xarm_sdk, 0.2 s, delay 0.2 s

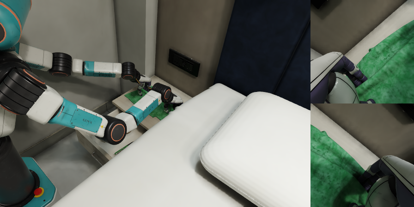R 779 -236 134, 1 1 -100, 100 -6 1, 40, tips 15 18 122, 21 78 123, 4 68 123, -12 68 119, -28 82 106. L 776 -37 134, 1 0 -100, -100 0 -1, 34, tips 15 -19 122, 21 -68 123, 4 -68 123, -12 -68 119, -28 -76 108. Camera 28 -778 1035, 55 48 -69, 69 -73 4
right.set_servo_cartesian([779.2, -236.0, 134.1, 179.4, -0.4, 86.8])
right.set_gripper_position(363)
right.move_thumb(15.2, 17.9, 121.9)
right.move_index(21.2, 77.8, 123.2)
right.move_middle(4.0, 67.7, 123.2)
right.move_ring(-12.3, 68.3, 119.3)
right.move_little(-27.8, 81.6, 106.4)
left.set_servo_cartesian([776.2, -36.8, 134.5, -179.6, -0.1, -90.2])
left.set_gripper_position(313)
left.move_thumb(14.9, -18.7, 122.4)
left.move_index(20.7, -67.7, 123.1)
left.move_middle(4.3, -68.3, 122.9)
left.move_ring(-12.4, -68.4, 119.4)
left.move_little(-27.7, -75.9, 107.5)

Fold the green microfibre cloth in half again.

right.set_servo_cartesian([778.7, -236.3, 132.3, 179.4, -0.4, 86.7])
right.set_gripper_position(230)
right.move_thumb(15.2, 23.7, 121.9)
right.move_index(21.2, 68.5, 123.3)
right.move_middle(4.0, 58.2, 123.2)
right.move_ring(-12.3, 60.3, 119.3)
right.move_little(-27.9, 73.6, 108.1)
left.set_servo_cartesian([776.4, -36.6, 133.3, -179.6, -0.1, -90.2])
left.set_gripper_position(166)
left.move_thumb(14.9, -27.9, 122.4)
left.move_index(20.7, -60.0, 122.1)
left.move_middle(4.4, -60.4, 122.9)
left.move_ring(-12.4, -60.3, 119.4)
left.move_little(-27.5, -66.1, 107.6)
